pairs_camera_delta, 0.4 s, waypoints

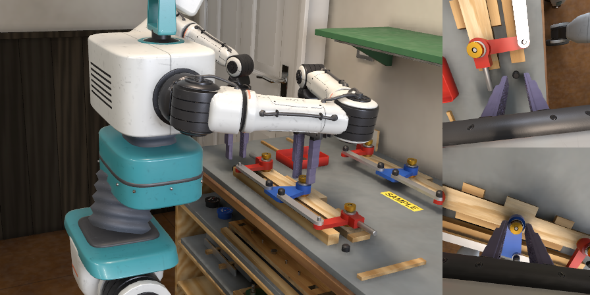R 212 73 1496, -3 95 31, 60 27 -75, 38. L 43 18 1699, -4 95 32, -90 11 -43, 34. Base. Camera 623, 3 -95 -32

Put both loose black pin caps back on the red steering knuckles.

R: position x=+3 y=-19 z=-16 rotation rx=+0.1 ry=-2.2 rz=-0.7 | L: position x=+0 y=+0 z=+0 | base forward=+0 left=+0 turn_left=+0.0
